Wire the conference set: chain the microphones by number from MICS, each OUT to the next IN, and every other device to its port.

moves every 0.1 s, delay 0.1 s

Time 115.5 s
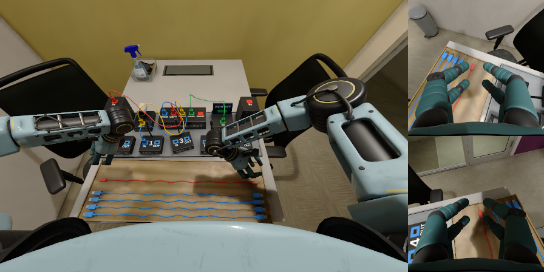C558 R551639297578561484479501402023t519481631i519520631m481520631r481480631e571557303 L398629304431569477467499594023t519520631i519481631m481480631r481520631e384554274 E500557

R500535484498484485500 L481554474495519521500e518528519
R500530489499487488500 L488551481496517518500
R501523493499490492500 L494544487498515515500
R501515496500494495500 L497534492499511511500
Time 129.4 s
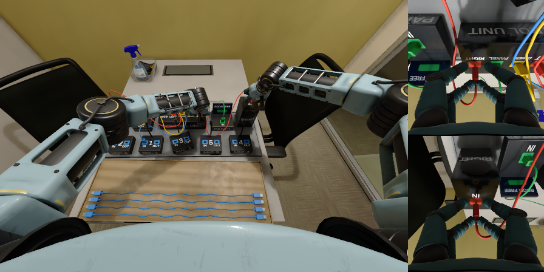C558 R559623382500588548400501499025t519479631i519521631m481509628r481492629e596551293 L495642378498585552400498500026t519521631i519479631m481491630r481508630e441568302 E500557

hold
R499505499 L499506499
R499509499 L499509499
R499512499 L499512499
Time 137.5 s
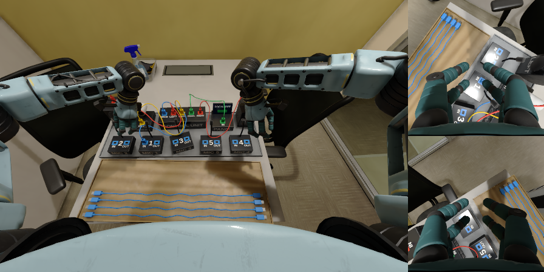C558 R553608320549583474451501413023t519480631i519520631m481520631r481480631e588537296 L419616330455585475450499586023t519519631i519481631m481480631r481520631e395549287 E500557

R492541464492479479500e453525518 L446517460490521523500
R493545470493479479500e449532516 L450525462492521523500
R493549475494479479500 L456534464493521523500
R494548481496481481500 L464542469495521522500
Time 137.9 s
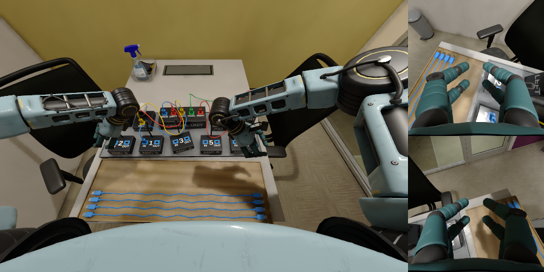C558 R551621309573565480473501404023t519480631i519520631m481520631r481480631e574543302 L400620317430569480472499596023t519519631i519481631m481480631r481520631e389550280 E500557

R495545485497483483500 L473547475496519521500
R496537490499486486500 L483543483498516517500
R498528494500489490500 L491535489499513513500
R499518496500492494500 L496524494499509508500
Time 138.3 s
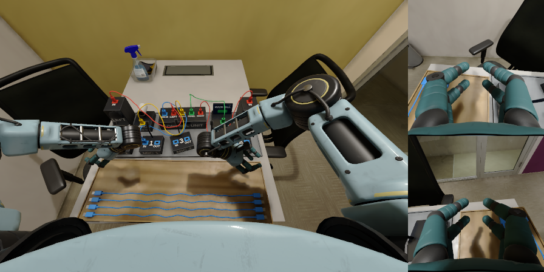C558 R550636304588547494493500400023t519480631i519520631m481520631r481480631e558557304 L390635309413549494493500600022t519519631i519481631m481480631r481520631e390557281 E500557

R500509497 L499513496
R500504498 L500505498500502502500
hold
L501499499
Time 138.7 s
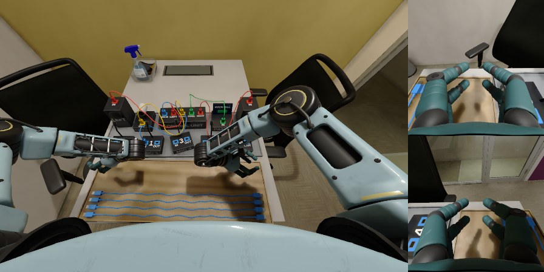C558 R549640303591542500500500400023t519480631i519520631m481520631r481480631e553562303 L388641308410543501501501600022t519519631i519481631m481480631r481520631e393561283 E500557

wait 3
R502500499 L501498498
R503500500 L501498497
hold
L501498498
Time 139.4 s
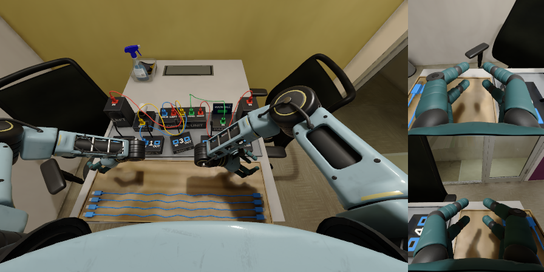C558 R550640303591543500500500400023t519480631i519520631m481520631r481480631e553562303 L388641308409542501501500600022t519519631i519481631m481480631r481520631e393561283 E500557

hold
R501500499
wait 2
B495500500
B482499500
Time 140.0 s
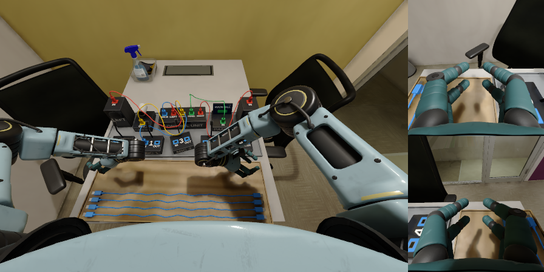C558 R550640303591543500500500400023t519480631i519520631m481520631r481480631e553562303 L388641308409542501501500600022t519519631i519481631m481480631r481520631e392561283 E500557

B467497501
B456496501
B452496501
B456497501
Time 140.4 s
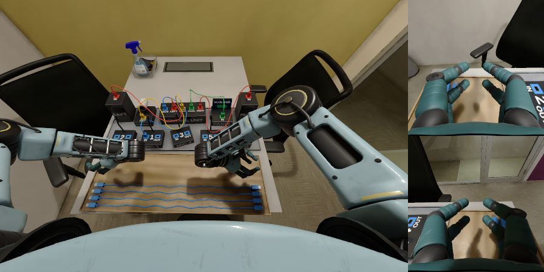C558 R550640302591543500500500400023t519480631i519520631m481520631r481480631e554562301 L389641306409542500501501600022t519519631i519481631m481480631r481520631e392561281 E500557

B468498501
B485499500
hold
hold
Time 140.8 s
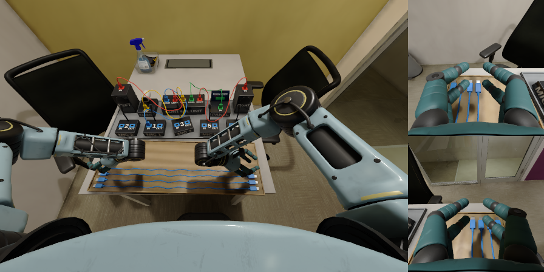C557 R550640305591542500500501400023t519480631i519520631m481520631r481480631e553562306 L388640309409542501501500600022t519519631i519481631m481480631r481520631e393561286 E500557

hold
hold
hold
hold
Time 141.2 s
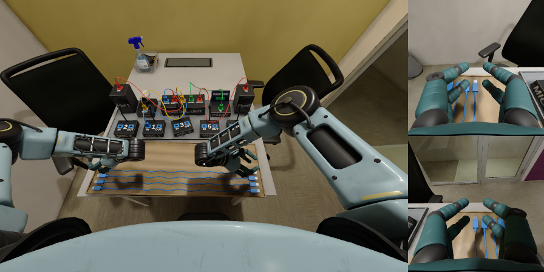C558 R550641303591543500500500400023t519480631i519520631m481520631r481480631e553562302 L388641307409542501501501600022t519519631i519481631m481480631r481520631e392561282 E500557

hold
hold
hold
hold
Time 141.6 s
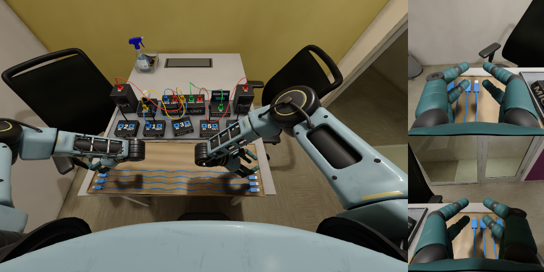C558 R550641304591543500500500400023t519480631i519520631m481520631r481480631e553562303 L388641308409542501501500600022t519519631i519481631m481480631r481520631e393561283 E500557

R501505498 L501504498
R500512498 L502511499
R500520498 L503519500
R499525498 L504524500
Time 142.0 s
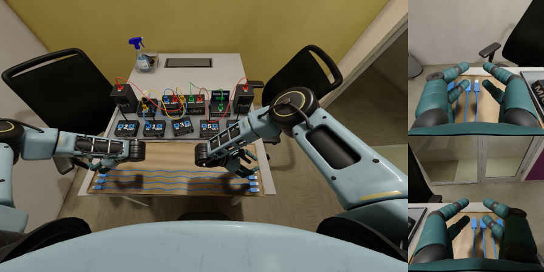C558 R550642304591542500500500400023t519480631i519520631m481520631r481480631e553563303 L388642308409542501501500600022t519519631i519481631m481480631r481520631e393562283 E500557

R499527498 L503527499501499500500
R500526498 L503526498
R501520499 L501520498
R501514499 L500513499
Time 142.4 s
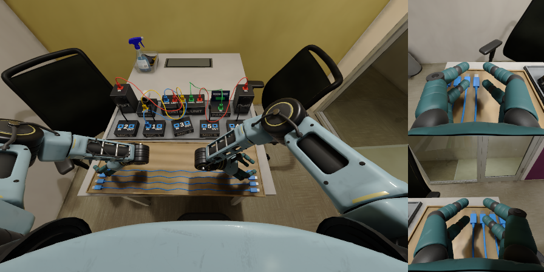C558 R549650303591542500500500400023t519480631i519520631m481520631r481480631e550570301 L389650308409542500500500600022t519519631i519481631m481480631r481520631e397568285 E500557

R502508499 L500507499
R502504499 L500503499
R502502499 L500501499
hold
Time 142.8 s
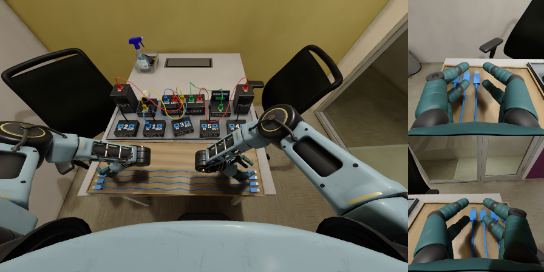C558 R550654303591542500500500400023t519480631i519520631m481520631r481480631e549572300 L389654308409542500500500600022t519519631i519481631m481480631r481520631e398570285 E500557

hold
hold
R502505501t500505500i500496500m500494500r500505500 L500505500t500495500i500505500m500505500r500495500
R502511503500499500500 L499511500500501500500
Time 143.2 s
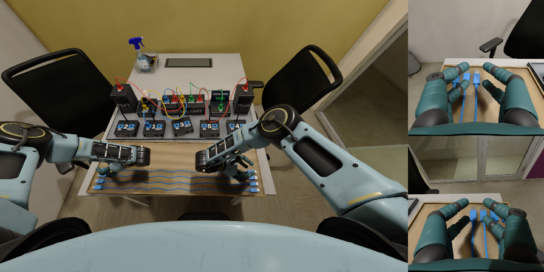C558 R550654303591543500500500400023t519480631i519520631m481520631r481480631e549572300 L389654308409542500500500600022t519519631i519481631m481480631r481520631e398570285 E500557

R502517504t500505500i500496500m500494500 L499516501t500495500i500505500m500505500r500495500
R502519504t500504500i500496500r500504500 L498519500t500499500i500501500m500501500r500499500e505518496
R502518503500499500500i500496500 L498517500500501500500t500488495i500517493m500517493r500482493
R503514501t500509496i500487495m500485494r500514494e499514494 L498514499t500498500i500502500m500503500r500497500
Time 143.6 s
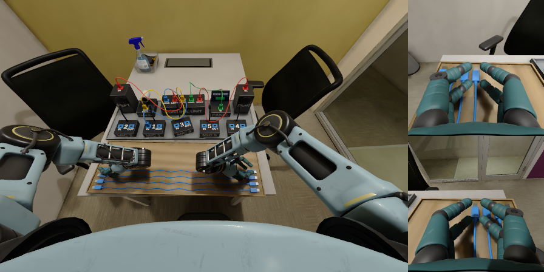C558 R550660305591542500500500400012t519487631i519515631m481513631r481486631e548576298 L388660308409542501501500600012t519514631i519486631m481485631r481515631e400573285 E500557

R504510500t500501500i500498500m500499500r500501500e503512495 L498510499t500489495i500517492m500517492r500483492
R505507499i500501501e506509497 L497507499t500504502i500494502m500495502r500505502
R506504500t500496502e506506498 L496503499i500494503m500494503
R506502499 L496501499m500492504r500508504
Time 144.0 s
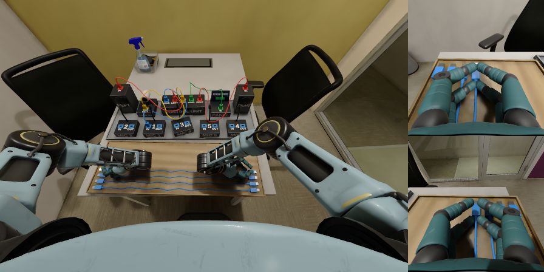C558 R551663305591542501501500400005t519489631i519511630m481510631r481489630e548580296 L387663308409542501501500600000t519509630i519493629m481493628r481507629e401577285 E500557

L496500499m500494503r500507503
Lm500498501r500503501
Rm500502500 Lr500501500
Lr500499500
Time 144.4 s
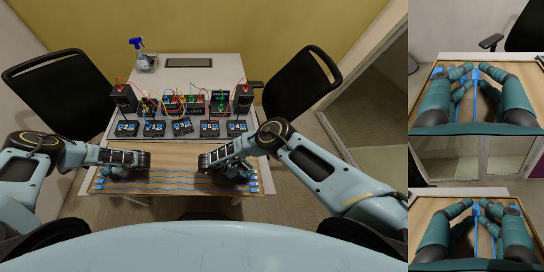C558 R552664305591542501501500400008t519488631i519512631m481511631r481488631e549581296 L386664308409542501501500600008t519512631i519488631m481487631r481513632e401577284 E500557

hold
hold
Rt500504499i500495499m500496499r500505499 Lt500497499i500506498m500506498r500494498
Rt500514494i500480491m500480491r500520491 Lt500495498i500509496m500510496r500491496
Rt500524486i500466477m500465477r500534477 Lt500495498r500491496
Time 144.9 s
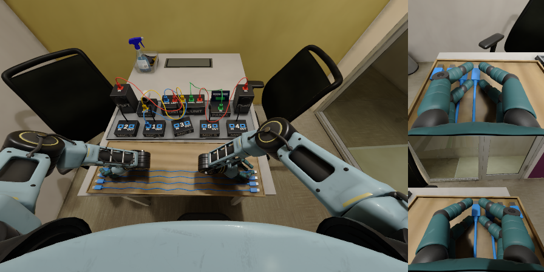C558 R552664305591542501501500400006t519488631i519511631m481512631r481488631e549581296 L386664308409542501501500600006t519511631i519489631m481488631r481512631e401577284 E500557

Rt500524484i500466473m500463472r500537472 Lt500496499i500506498m500508497r500492497
Rt500496503i500506503m500502502r500498502 Lt500497499i500505498m500509496r500491496
Rt500495503r500497502 Lt500496499i500507498m500510496r500490496
Lt500503501i500495502m500499501r500501501
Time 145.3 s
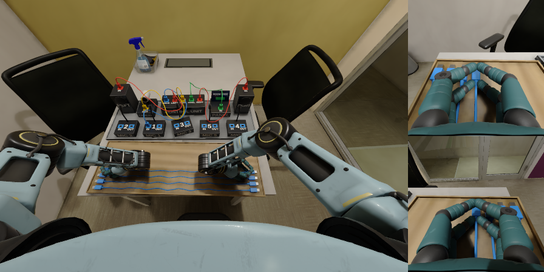C558 R552664305591542501501500400000t519494629i519505628m481509630r481492630e549581296 L386664308409542501501500600000t519508630i519495629m481491630r481509630e401577284 E500557

Rm500501501r500498501 Lm500498501
Lt500502501i500495502m500498501r500501501
Lm500499501
Rr500499500 Lt500510501i500491501m500509496r500491496
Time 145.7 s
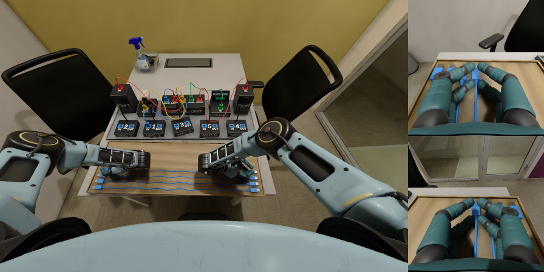C558 R552664305591542501501500400004t519490631i519510631m481511632r481489632e549581296 L386664308409542501501500600003t519510630i519491630m481489631r481511631e401577284 E500557

Lt500511500i500489500m500518490r500483490
Lm500517490r500484491
Rm500501500 Lm500515492r500486492
hold
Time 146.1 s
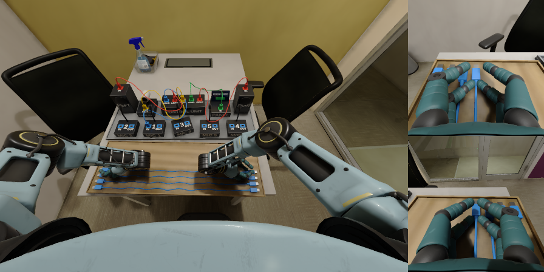C558 R552664305591542501501500400004t519490631i519510631m481511632r481489632e549581296 L386664308409542501501500600022t519520631i519481631m481491630r481509630e401577284 E500557

hold
Rr500500499
Rm500500499
Rr500501500
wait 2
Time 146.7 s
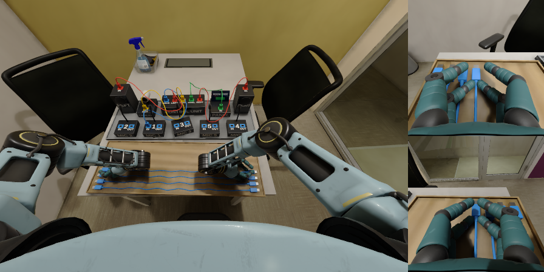C558 R552664305591542501501500400004t519490631i519510631m481511631r481489631e549581296 L386664308409542501501500600026t519521631i519479631m481491630r481509630e401577284 E500557

Rt500489500i500511500m500483490r500516491
Rm500476486r500517490
Rm500476486
Rm500477486
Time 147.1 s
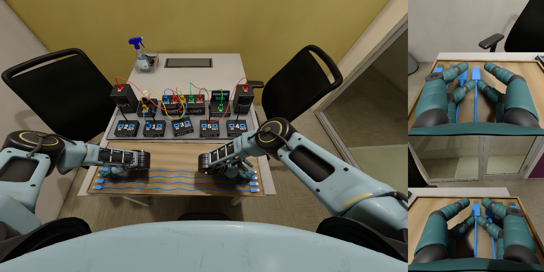C558 R552664305591542501501500400021t519481631i519518631m481508629r481491630e549581296 L386664308409542501501500600026t519521631i519479631m481491630r481509630e401577284 E500557

hold
Rr500517491
Rm500479487r500518491
hold
hold
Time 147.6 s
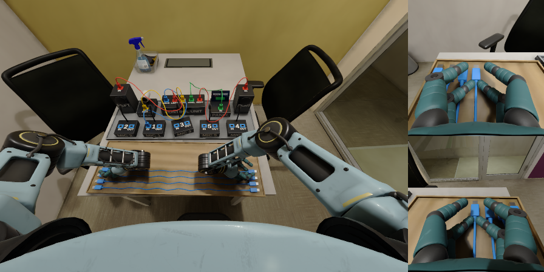C558 R552664305591542501501500400026t519479631i519521631m481507629r481489630e549581296 L386664308409542501501500600026t519521631i519479631m481491630r481509630e401577284 E500557

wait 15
R501495500500501501500 L501493500500499499500
R501489500500504503500 L503485500500497497500
R501479500501507507500 L505472500500493494500
R500471500501511511500 L508460501501490490500
R499461502502515515500 L513448503502486486500
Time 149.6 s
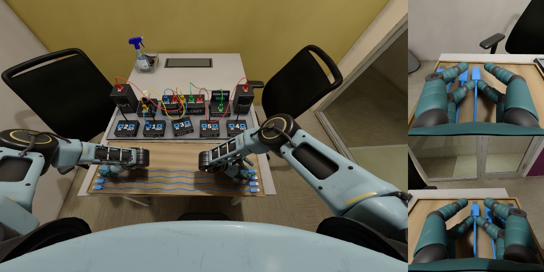C558 R552661305589545498498500400026t519479631i519521631m481507629r481489630e552578298 L386660308411545498498500600026t519521631i519479631m481491630r481509630e398574283 E500557

R498454503503519518500 L517440505502483483500
R498449505504522521500 L523436508503480482500
R498447507506524522500 L528437511504479481500
R499447510507524522500 L535441515506479480500
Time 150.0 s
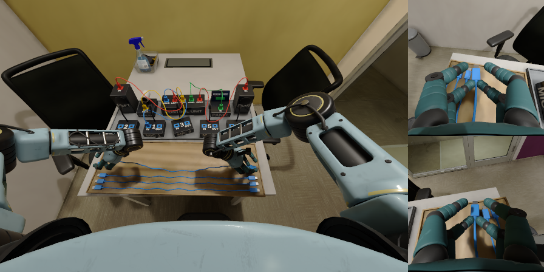C558 R551648306577561484479501402026t519479631i519521631m481507629r481489630e566564303 L392643310422560485481500598026t519521631i519479631m481491630r481509630e389562279 E500557

R499448513509525522500 L540448520507478480500
R500450516510525521500 L546458525508478481500e506484510
R501453520511525521500 L550468529509478481500e513489517
R502457524513524520500 L556479531510479482500e518493522
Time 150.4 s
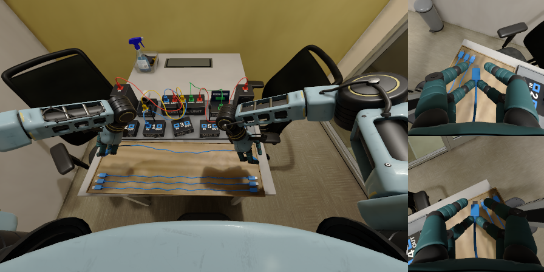C558 R550631310553580473453502412026t519479631i519521631m481507629r481489630e584551300 L404626315442577474457499591026t519521631i519479631m481491630r481509630e387555278 E500557

R503460528514524519500 L559488531512479482500
R504465532516524518500 L561494531513479483500
R505468535517524516500 L562498530514479484500
R506474538518524515500e523490482 L563500529515479485500
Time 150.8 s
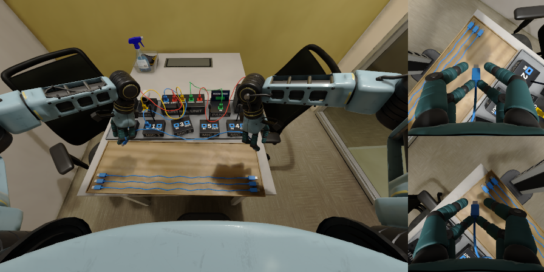C558 R550617319526593476430501428026t519479631i519521631m481507629r481489630e597544292 L422620326465590473437499578026t519521631i519479631m481491630r481509630e392553284 E500557

R506479541519524514500 L564502528515479485500
R507484544520524513500 L565503527516479486500
R507489545521524511500 L565503527517479487500
R507494546522524510500 L564503527518479488500
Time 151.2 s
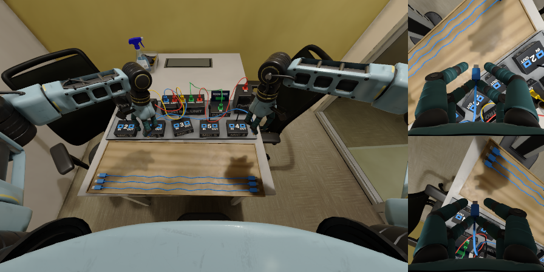C558 R551611332506599492413501450026t519479631i519521631m481507629r481489630e604542287 L443621336486597483421499561026t519521631i519479631m481491630r481509630e399555290 E500557

R506498547523524508500 L564503528519479489500
R504506545524524507500 L565504527519480490500e530506517
R502514542523523505500 L565504527519480491500e533505517
R501526535521521503500 L565505527520480492500
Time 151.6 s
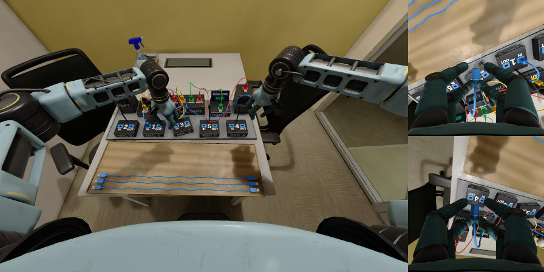C558 R553610349497599516403501476026t519479631i519521631m481507629r481489630e607543284 L464622345499600501409499541026t519521631i519479631m481491630r481509630e407558295 E500557

R499536528519518502500 L564507527520480493500
R498546518515513501500e491518510 L562513526520481495500
R497553509511509501500 L557520523519482496500
R498555502 L548529518518484497500
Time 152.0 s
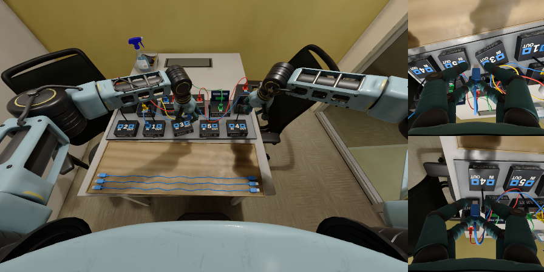C558 R553620360500593537400500498026t519479631i519521631m481507629r481489630e605548286 L485625355503598522402499519026t519521631i519479631m481491630r481509630e420560300 E500557

R498552497503503500500 L538536512515487497500
R498543496502501500500 L525538507511491498500
R498534496 L515536503508494499500
R499522498e493508505 L507528501
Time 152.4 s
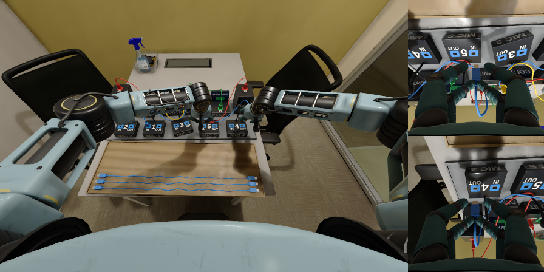C558 R553637361501591542400500503026t519479631i519521631m481507629r481489630e602555288 L498635361501593538400500503026t519521631i519479631m481491630r481509630e433566302 E500557

R499513500 L502519500
R499506501 L500511500
hold
R499501500 L499503500
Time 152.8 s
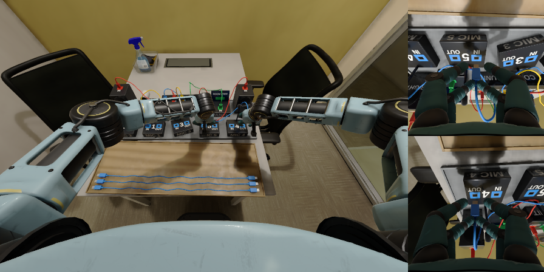C558 R553642361501591542400500503026t519479631i519521631m481507629r481489630e600557290 L500642361500591541400500500026t519521631i519479631m481491630r481509630e437570301 E500557

hold
hold
hold
hold
hold
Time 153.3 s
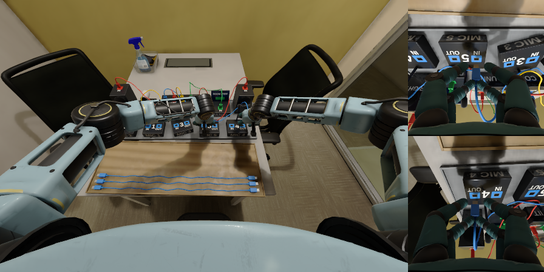C558 R553643361501591542400500503026t519479631i519521631m481507629r481489630e600557290 L500643362500591542400500500026t519521631i519479631m481491630r481509630e437570301 E500557

R498499499
R498498499 L498499499
hold
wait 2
R500505499501499499500 L499505497504499500500
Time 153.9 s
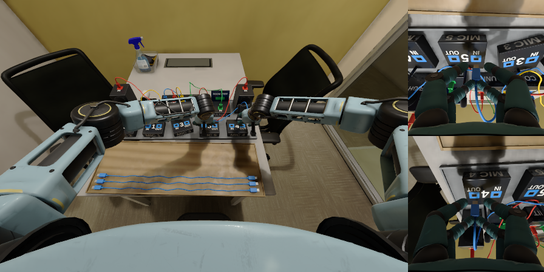C558 R552643361501591542400500503026t519479631i519521631m481507629r481489630e600557290 L500643362500591542400500500026t519521631i519479631m481491630r481509630e437570301 E500557

R501510499501498499500 L499511495507499500500e500503499
R501513499 L499514495507499500500
R501512499 L499513497
R500510500 L499510499
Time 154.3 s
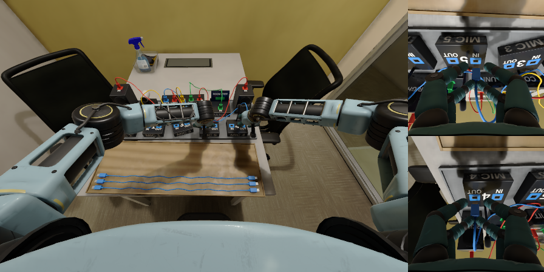C558 R553646361501590543400500501026t519479631i519521631m481507629r481489630e599558290 L500646361499588547400500499026t519521631i519479631m481491630r481509630e437571301 E500557

R500508501 L499508501
R499506502 L499506502
R499505503 L498506503
R499505504 L499505504
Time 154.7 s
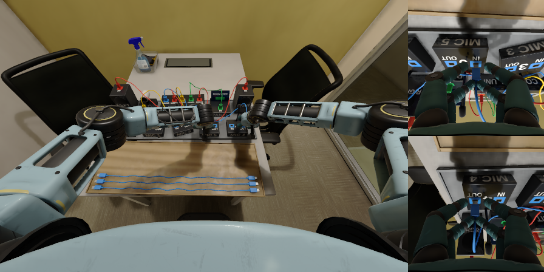C558 R553649362501590543400500501026t519479631i519521631m481507629r481489630e598560291 L500649362499588548400500499026t519521631i519479631m481491630r481509630e438573300 E500557

R499504504 L499505504
R500504502 L499504502
R499504499 L499505499
L499505498
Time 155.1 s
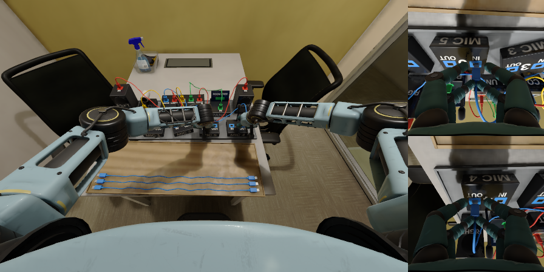C558 R553650364501590543400500501026t519479631i519521631m481507629r481489630e597561292 L500650363499588548400500499026t519521631i519479631m481491630r481509629e439574300 E500557

R499503499 L499506498
hold
hold
hold
hold
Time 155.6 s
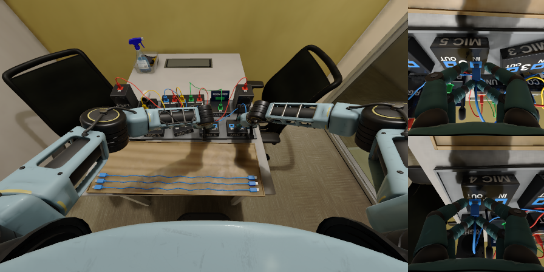C557 R553651364501590544400501501026t519479631i519521631m481507629r481489630e597562292 L500651364499587549400500499026t519521631i519479631m481491629r481509629e439574301 E500557

L499501499
L499496498500500499500
L499493496499500498500
L499491494499500497500
L499494494499500497500
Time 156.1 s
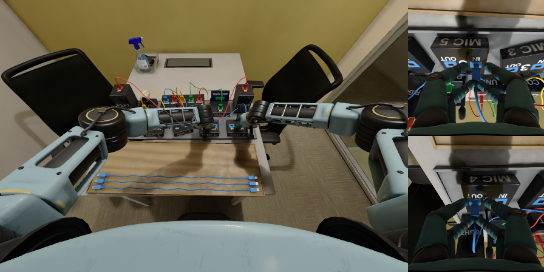C558 R553651364501590543400501501026t519479631i519521631m481507629r481489630e597561292 L500650363500587549400500499026t519521631i519479631m481492629r481509629e438574300 E500557

L499499497
L500503501
L499504504
L499505505
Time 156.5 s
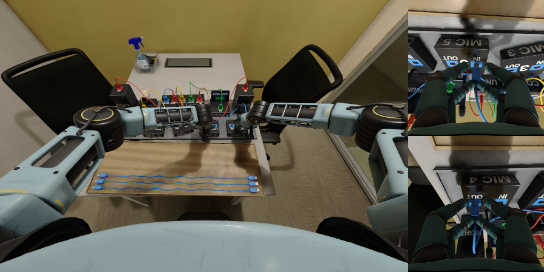C558 R553651363501590543400501501026t519479631i519521631m481507629r481489630e597562291 L500649362502588548400503499026t519521631i519479631m481492629r481509629e436573300 E500557

L499505504
L499505501
L499504498
L499504497
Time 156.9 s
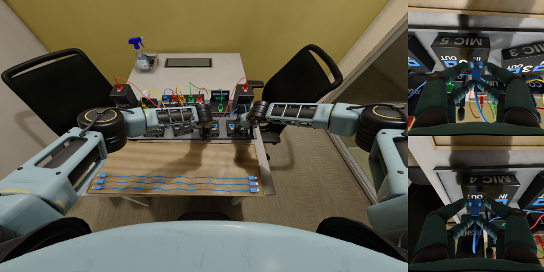C558 R553651363501590543400501501026t519479631i519521631m481507629r481489630e597561291 L500651363502588548400503499026t519521631i519479631m481492629r481509629e438574300 E500557

hold
L499503499
hold
hold
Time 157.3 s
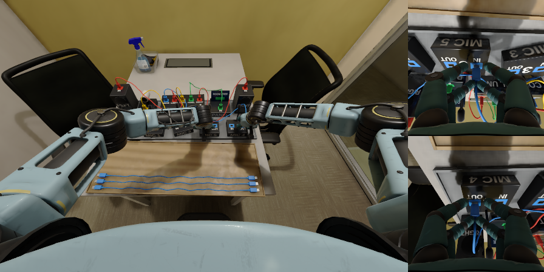C558 R553651363501590543400501501026t519479631i519521631m481507629r481489630e597562292 L500651363502588548400503499026t519521631i519479631m481492629r481509629e438575300 E500557

R499502499 L499505499
R499505499 L499508499
R500508499 L499511499
R500511499 L499512499
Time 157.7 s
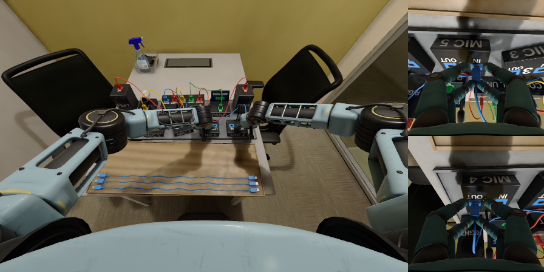C558 R553652364501590543400501501026t519479631i519521631m481507629r481489630e597562292 L500652363502587548400503499026t519521631i519479631m481492629r481509629e438575300 E500557

R500513499 L499514500
R500515500 L499516500
R500516501 L499519500
R500516501 L499519500
